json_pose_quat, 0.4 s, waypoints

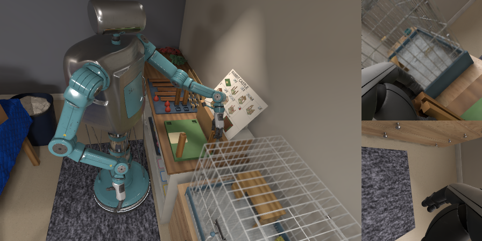R 156 -361 732, -53 -18 -83, 74 -57 -35, 96, tips 15 -12 123, 21 106 124, 4 106 125. L 591 83 998, 0 -2 -100, -47 88 -1, 31, tips 14 -25 125, 19 -70 125, 4 -70 125. Base. Camera 493 -785 1774, -10 75 -65, 95 26 15
{"right": {"position": [0.156, -0.361, 0.732], "rotation": [0.051, -0.838, -0.459, 0.289], "gripper": 0.096, "thumb": [0.015, -0.012, 0.123], "index": [0.021, 0.106, 0.124], "middle": [0.004, 0.106, 0.125]}, "left": {"position": [0.591, 0.083, 0.998], "rotation": [0.004, 0.243, -0.970, 0.008], "gripper": 0.031, "thumb": [0.014, -0.025, 0.125], "index": [0.019, -0.070, 0.125], "middle": [0.004, -0.070, 0.125]}, "base": [0.000, 0.000, 0.000]}

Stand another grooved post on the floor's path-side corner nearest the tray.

{"left": {"gripper": 0.045, "thumb": [0.015, -0.017, 0.125], "index": [0.021, -0.076, 0.126], "middle": [0.004, -0.077, 0.125]}}
